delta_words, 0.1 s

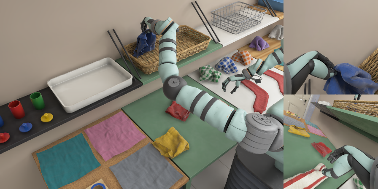R 450 898 1072, -29 94 -19, -94 -24 24, 28, tips 13 19 105, 18 59 105, 3 60 106. L -5 544 1127, -35 80 49, 46 60 -65, 0, tips 13 -32 104, 17 -45 104, 4 -43 104. Base. Camera 1028, -3 65 76, 100 4 0

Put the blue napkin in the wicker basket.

R right 0 open 1t500500500i500501500m500500500 L right 3 down 3 near 3 tipnear 1 tipright 1t502483493i500508497m500504498 B500500500
